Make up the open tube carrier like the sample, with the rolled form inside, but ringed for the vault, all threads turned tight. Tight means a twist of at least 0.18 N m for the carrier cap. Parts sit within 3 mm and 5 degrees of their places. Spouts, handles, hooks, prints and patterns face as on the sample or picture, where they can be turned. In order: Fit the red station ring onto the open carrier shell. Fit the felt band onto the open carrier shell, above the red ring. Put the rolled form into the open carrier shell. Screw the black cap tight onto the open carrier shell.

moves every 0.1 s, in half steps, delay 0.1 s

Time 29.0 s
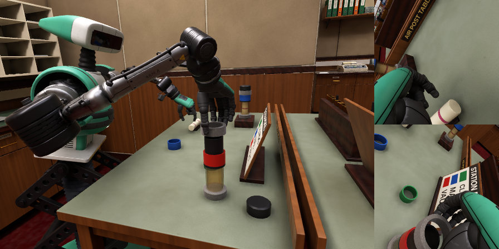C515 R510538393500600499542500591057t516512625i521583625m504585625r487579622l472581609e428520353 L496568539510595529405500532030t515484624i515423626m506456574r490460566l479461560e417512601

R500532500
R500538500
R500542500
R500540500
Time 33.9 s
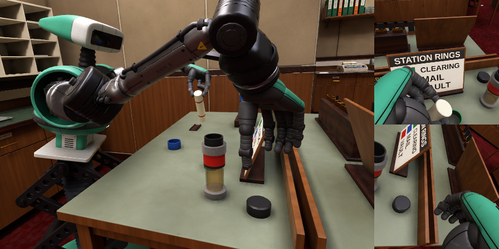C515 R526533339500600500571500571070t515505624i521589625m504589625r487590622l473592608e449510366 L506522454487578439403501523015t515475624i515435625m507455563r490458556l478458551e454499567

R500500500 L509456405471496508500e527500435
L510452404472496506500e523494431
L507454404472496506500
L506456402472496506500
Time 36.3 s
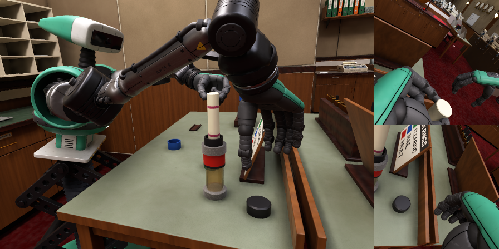C515 R526533339500600500571500571070t515505624i521589625m504589625r487590622l473592608e449510366 L513518393484531406401499517015t515475624i515435625m507455563r490458556l478458551e464510520

L498582499
L498570499
L499552502
L497532501
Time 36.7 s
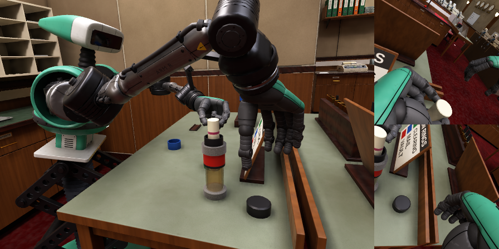C515 R526533338500600500571500571070t515505624i521589625m504589625r487590622l473592608e449510366 L513535393484531406401499517015t515475624i515435625m507455563r490458556l478458551e464522520

L497514501
hold
hold
hold
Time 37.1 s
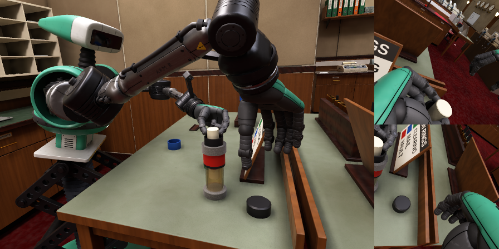C515 R526533338500600500571500571070t515505624i521589625m504589625r487590622l473592608e449510366 L513540393484531406401499517015t515475624i515435625m507455563r490458556l478458551e464526520

hold
L500498500
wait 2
R501506507500496500500t500501500i500499500r500499500l500499501 L501498503
R502516517500490500500m500499500
R508532531500482500500 L502498501
R511546544500476500500 Lt500490498i501509498
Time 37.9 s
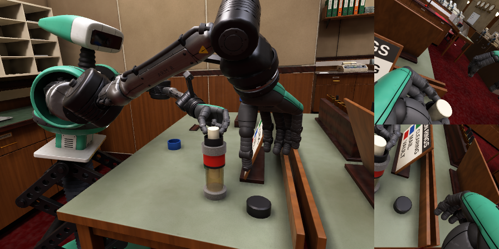C515 R526535340500600500568500573069t515505624i521589625m504589625r487590622l473590609e449512365 L513540393484531406401499517015t515475624i515435625m507455563r490458556l478458551e464526520

R513556552500470500500 Lt500497499i501503499
R513562557501468498500 Lt500501500i500499500
R516562560501466498500 Lt500501500i500499500
R516562560500466500500 Lt501502500i500499500
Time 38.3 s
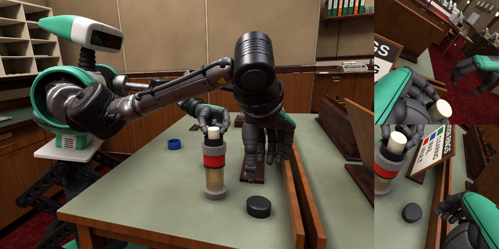C515 R529547351500600500551500586068t515505624i521588625m504589625r487589622l473589609e450519366 L513539393484531406401499517017t515476624i515434626m507455563r490458556l478458551e464526520

R515562562500468500500 Lt500502500i500498500
R513562561502468501500 L501498503
R512558556502468501500 L502490510t500507500i500492500m500501504r500502502l500501501
R513552549500472500500 L501482519502502501500t500512500i500487500m500500506r500502506l501502505
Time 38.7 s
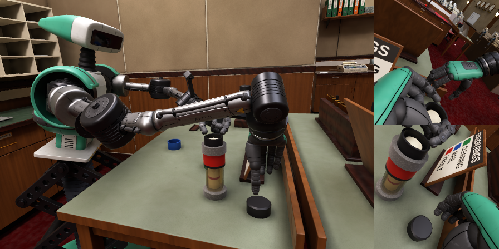C515 R532560364500600500529500596068t515505624i521588625m504589625r487589622l473589609e454525370 L513539393484531406401499517020t515478624i515431626m507455563r490458556l478458551e464526520

R510538537500480500500 L505484530t500516500i500483500m500500506l500502504e506464528
R506522523500488500500 L507494535504502500500t500510500m499500506l501502504e506468532
R502510510500494500500e502498501 L507516531508502497500m499501505r500500502l501502503e501482523
Re498498499 L504538522509504496500r500500502l501501503e502502514
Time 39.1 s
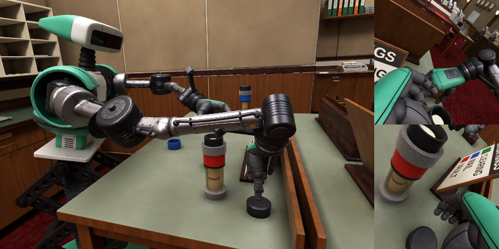C515 R535569372500600500513500599068t515505624i521588625m504589625r487589622l473589609e459527376 L514537398483533407402499518043t515493624i515414626m506456570r490460562l478460555e465520525

L504564518511506497500r500500502e500524509
L505584521513508496500m500500501r500500502e497542505
R499498502 L507594522516508495500r500500502l500500501e495550504
L505588521516508495500e492550503
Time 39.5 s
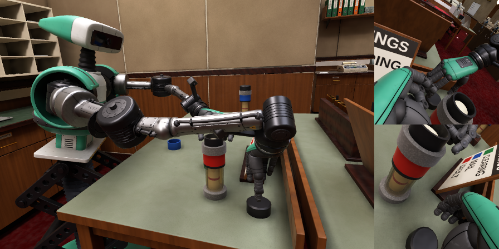C515 R535570372500600500512500599068t515505624i521588625m504589625r487589622l473589609e459527376 L515550403480541411402500522045t515494624i515413626m506456574r490460564l479462558e465525528

L502570514513506498500l500499501e493546501
L502542510508502497500e493532501
L500520504e496518500
Le497506501
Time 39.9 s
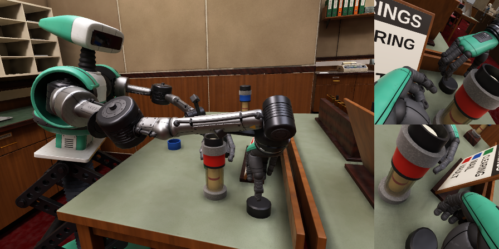C515 R535570373500600500512500599068t515505624i521588625m504589625r487589622l473589609e458527376 L516566407478549416403500526045t515494624i515413626m506456574r490460566l479461559e464534528

hold
hold
hold
R501510498 L497504492
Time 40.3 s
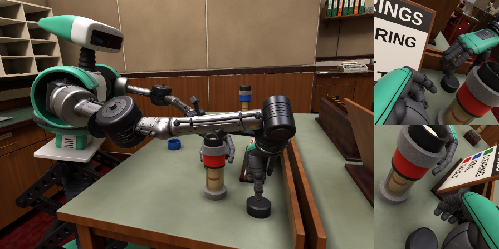C515 R535570373500600500512500599068t515505624i521588625m504589625r487589622l473589609e458527376 L516566407478550416403500525045t515494624i515413626m506456574r490460566l479461559e463535528

R503522495 L496510482500502500500
R505538496 L492516469
R505546496t500503500i500496500m500497500r500498500l499499500 L492516460
R504542497t500508500i500494500m500492500r500492500l499494500 L489512456
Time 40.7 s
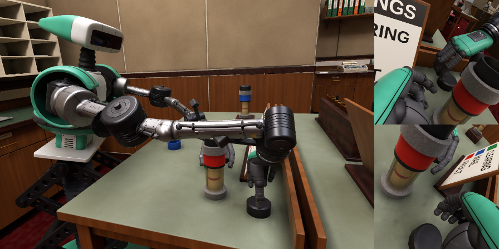C515 R535576372500600500512500599068t515505624i521588625m504589625r487589622l473589609e460527378 L515569402477550416404500526045t515494624i515413626m506456574r490460566l479461559e463536524

R501530498t500505500i500494500m500495500r500496500l499498500 L488506458
R499514502t500504500i500494500m500495500r500495500 L489502465
Rt500504500i500495500m500495500r500495500l500498499 L493502474
Rt500499500i500495500 L497500485
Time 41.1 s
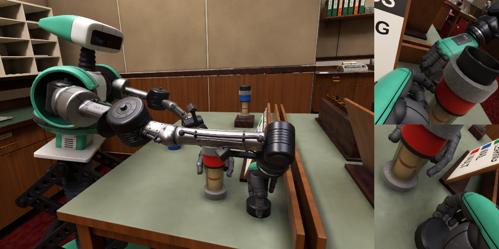C515 R536581372500600500512500599055t515511624i521581625m504582625r487583622l472585610e462529381 L513570394477550416404500526045t515494624i515413626m506456574r490460566l479461559e461537516

Rt499500500i500500501m501500500r500495500l500496500
Rt500506500i500499500m501500500r500496500l500495500
Rt500512499i500497499m500499499 Lt500498500i500501500
Rt501513499i500494499m500497499 L499500502t500496500i500503500
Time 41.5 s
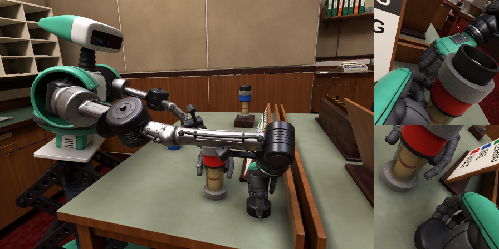C515 R536581372500600500512500599054t515511625i521579626m504581625r487577622l473579609e462529380 L512570392477550416403500526045t515494624i515413626m506456574r490460566l479461559e460537513

Rm500496499 Lt500496500
Ri499492499m500494499r500498500l500499500 Lt500496500i500503500
Lt500496500i500503500
Rt500511499l500499500 Lt500496500i500504500
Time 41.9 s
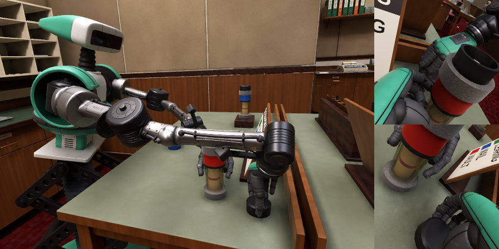C515 R536581372500600500512500599052t516513624i521579625m504581625r487575622l473577609e462529380 L512571393477550416403500526038t515490624i515416626m506456574r490460566l479461559e460538514

Lt500497500
Lt500497500i500504500
Lt500497500i500505500
Lt500496500i500505500
Lt500496500i500501500
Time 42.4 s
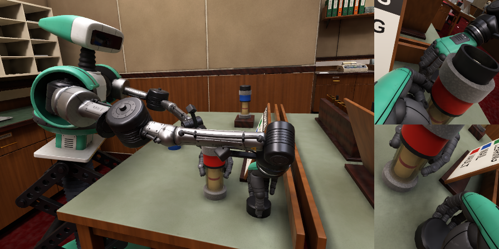C515 R536581372500600500512500599052t516513624i521579625m504581625r487574622l473576609e462529380 L512571393477550416403500526031t515485624i515422626m506456574r490460566l479461559e460538514

Lt500499500i500502500
Lt501496500i501507499m500500499l500500499
Lt501491499i501512498m500500497r500500497l500500497
R500498500 Lt501489498i501513498
R500486500 Lt501488498i501511498m500500497r500500497l501500497
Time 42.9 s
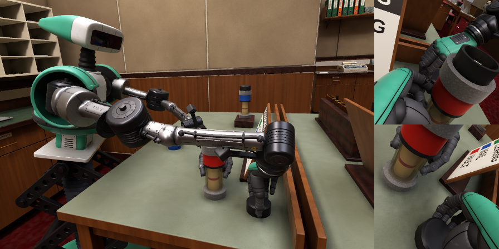C515 R536581372500600500512500599052t516513624i521579625m504581625r487574622l473576609e462529380 L512571393477550416403500526029t515484625i515424625m506456573r490460565l479461558e460538514

R500470500 Lt501487498i501512498m501500497r500500497l501499498
R497442501500502500500 Lm501500497l501499498
R493420505500504500500 Lm500500497r500500497l500500498
R488406510501504498500
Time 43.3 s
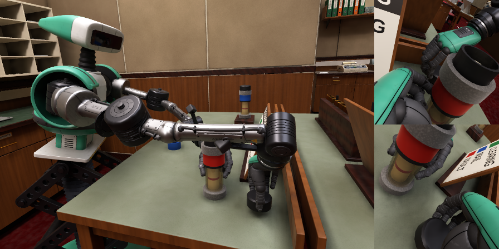C515 R536575372500600500513500599052t516513624i521579625m504581625r487574622l473576609e461527379 L512571393477550416403500526028t515484624i515424625m507456569r491460561l479460555e460538514

R482400513501504498500 Lm500500497r499500497l500500498
R478398516500504500500e475476469
R476400519499504502500 Lm500500497r500499498l500499498
R475402523500506500500 L500498500
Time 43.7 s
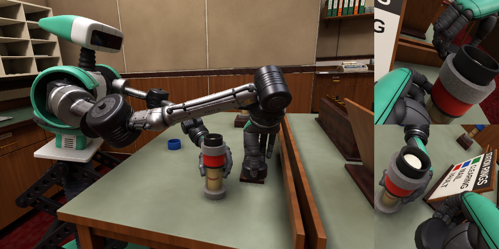C515 R532554374500600500516500599052t516513624i521579625m504581625r487574622l473576609e455524371 L512571393477550416403500526028t515483624i515424625m506456565r490460558l479460553e460538514

R471406525
R456422536502504501500 Lt500488498m500499499r499498499l500499499
R441442548500506500500
R434468553500506500500
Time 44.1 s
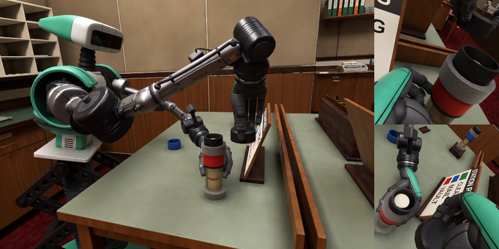C515 R525535381500600500519500598052t516513624i521579625m504581625r487574622l473576609e450521366 L512571392477550416403500526028t515484624i515424625m506456563r490459557l478459551e460538514

R436488554500504500500
R451500542502502501500e450500470
R470504527502502501500t499512499i501493500
R486502513
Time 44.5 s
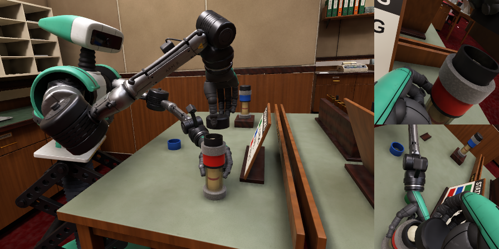C515 R512531391500600499522501598052t516513624i521579625m504581625r487574622l473576609e438522358 L512571392477550416403500526029t514483624i515424625m506455563r490458556l478458551e460538514

hold
R500500500502500501500
hold
R499502502
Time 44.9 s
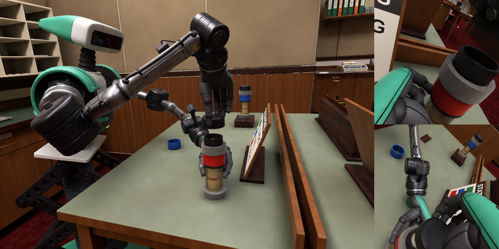C515 R510531393500600500523500597052t515512624i522579626m504581625r487574622l473576609e436522357 L512571392477550416403500526029t514484624i515424625m506455563r490458556l478458551e460538514

R498512499
R498522499501500503500
R498528499
R500528500501500503500t501512499i499494499
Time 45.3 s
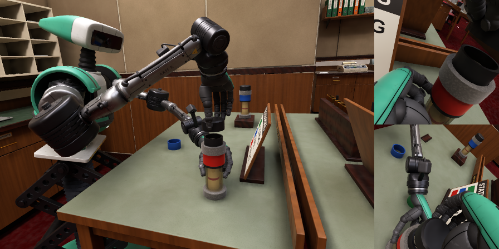C515 R510534393499600500522500597052t515512624i522579626m504581625r487574622l473576609e436523357 L512571392477550416403500526029t514484624i515424625m506455563r490458556l478458551e460538514

R500526500
R500524500
R498520499
R498516499
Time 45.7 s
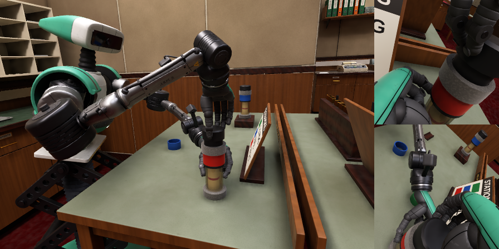C515 R510540393498600501522500597052t515512624i521579625m504581625r487574622l473576609e434524356 L512571392477550416403500526029t514484624i515424625m506455563r490458556l478458551e460538514

R500510500
hold
R500502500
hold
R500502500500504500500t501515498i500492499 Lt502484497i502515497
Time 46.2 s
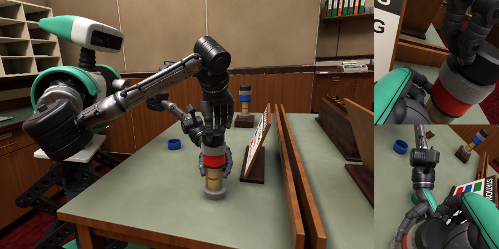C515 R510542393498600501523500597052t515512624i521579625m504581625r487574622l473576609e433524356 L512571392477550416403500526029t514483624i515424625m506455563r490458556l478458551e460538514

R500502500500526500500t502526495i500486498m500492499 Lt502474494i503526494m500500501r500500501l500500501
R503502499500554500500t503535491i499482497m500489498 Lt504466490i505533489
R504500497500584500500i499481497 L501498498502500501500t504466490i505534489r500499500
R505500498502606501500t503535491i499479496m500487498r500498500l500498500 Lt503465490i504535489m500500499l501500500
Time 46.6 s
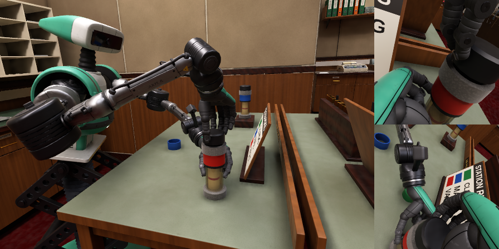C515 R510542393498600502548500588050t516514624i522579625m504581625r487574622l473576609e428522353 L512571393477550417403499526027t515482624i517424625m506455564r490458557l478458552e460538514

R504500500500614500500t502534491r501494499 Lt503466490i502535488r500499499
R504500502500614500500 L499498502l500500499
R505500503500612500500 L501502503
R506500501500612500500r500497499
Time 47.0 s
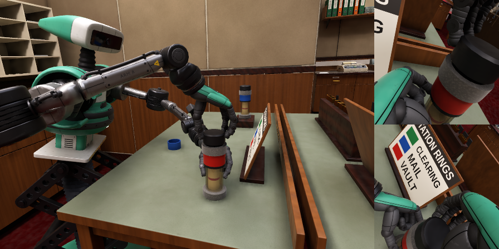C515 R511542393498600503597501525050t517514624i522579625m503581625r488573622l472574609e415515350 L512570392477550417404499526027t515482624i514424625m506455563r490457556l478458551e460537513

R507500499500614500500 L502502501
R505500498498614499500e586544525
R503498499498584499500
R502498501498544499500
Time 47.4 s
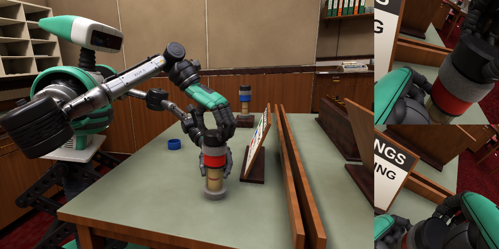C515 R512543393501600503585501448050t517514624i522578625m503580625r487572622l472574609e425521352 L512570392477550417404499526027t515482624i514425625m506455563r490457556l478458551e460537513

R501498498500520500500t500535491
R501498498500512500500
R500498500499512502500
R500498500499512502500
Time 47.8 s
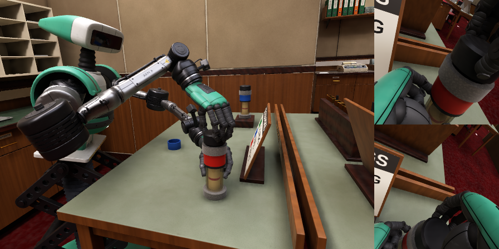C515 R512542393501600503576501435050t516514624i522578625m503580625r487573622l472574609e431523355 L512571392477550417404499526027t515482624i514425625m506455563r490457556l478458551e460537513

R500498500500512500500
R500498500498512499500
R500498500498512499500
R500498500500512500500
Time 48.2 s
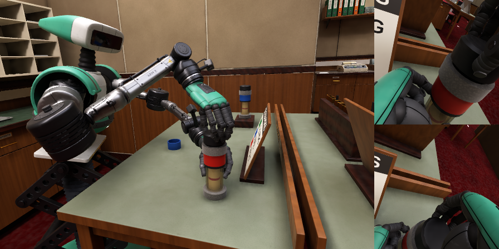C515 R513542393501600503569501428050t516514624i522578625m503580625r487573622l472574609e434525356 L512571392477550417404499526027t515482624i514425625m506455563r490457556l478458551e460537513

R500500500500512500500 Lt502466489
R500500500500512500500
R500498500500512500500
R500498500500512500500
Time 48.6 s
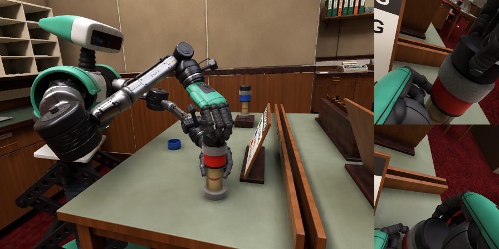C515 R513542393502600503563501422050t516514624i522578625m503580625r487573622l472574609e437526358 L512571392477550417404499526027t515482624i514424625m506455563r490457556l478458551e460537513

R500500500500512500500e509494505
R500500500497512501500e509486505
R500498500497512501500t500535491m501487497r501496499
R502498501500512500500
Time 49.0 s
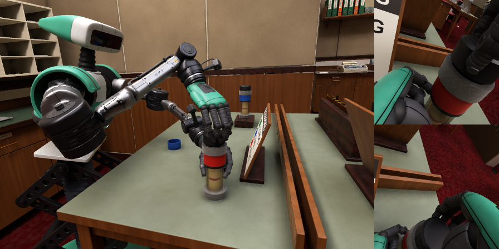C515 R513542393501600502556501417050t516514624i522578625m503581625r487573622l472574609e439525359 L512571392477550417404499526027t515482624i514424625m506455563r490457556l478458551e460537513

R500498500500516500500
R500498500500524500500
R500498500500532500500
R503496499500536500500
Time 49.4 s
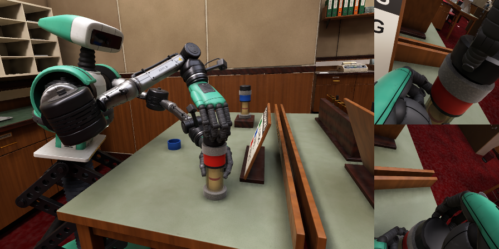C515 R513543393501600502542501409050t515514624i522578625m504581625r488573622l472574609e440518359 L512571392477550417404499526027t515482624i514424625m506455563r490457556l478458551e460537513

R501496498500538500500
R500496500500536500500
R500496500500540500500
R500498500500560500500
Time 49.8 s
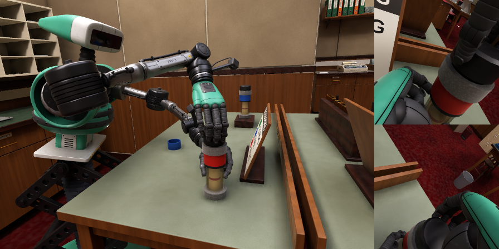C515 R513543392502600502516501401050t515514624i522578625m504581625r488573622l472574609e443505362 L513571392477550417404499526027t515482624i514424625m506455563r490457556l478458551e460537513

R501496498499584502500
R501496498497582501500
R500494500498560499500
R498496499500542500500
